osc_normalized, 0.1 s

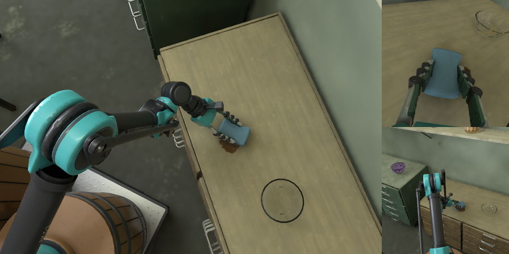R 519 591 647, 81 3 -59, 3 -100 -1, 50. Camera 494 337 1626, -11 20 -97, 90 44 -1

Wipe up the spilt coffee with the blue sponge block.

[-0.001, -0.068, 0.000, -0.014, 0.003, -0.016, 0.17]
